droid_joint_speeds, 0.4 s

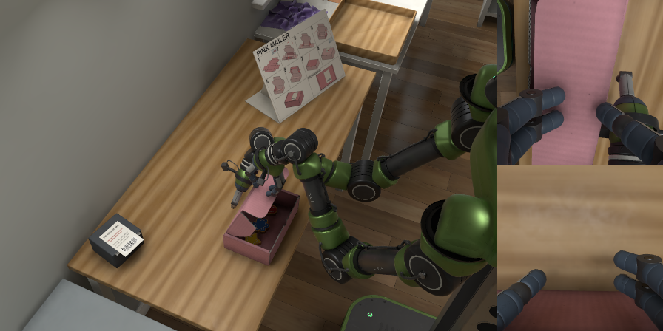R joints -11 32 81 37 -94 99, 682 -46 839, 25 -1 -97, 10 -99 3, 60, tips 0 -39 145, 12 38 147, -12 38 147. L joints -28 31 116 -21 -103 -163, 570 11 1006, 11 0 -99, 99 3 11, 27, tips 0 23 145, 12 -22 147, -12 -22 146. Torso joints 516. Base. Camera 219 888 2156, 28 -61 -75, -91 -42 0

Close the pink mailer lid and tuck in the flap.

[-0.03, -0.06, 0.07, 0.00, 0.00, 0.03, 0.53, 0.000, 0.000, 0.000, 0.000, 0.000, 0.000, 0.000, 0.000, 0.000, -0.10, -0.27, 0.21, -0.10, 0.15, 0.07, 0.77, 0.000, 0.001, 0.002, 0.000, 0.000, 0.000, 0.000, 0.000, 0.000, 0.000, 0.000, 0.000, 0.000]
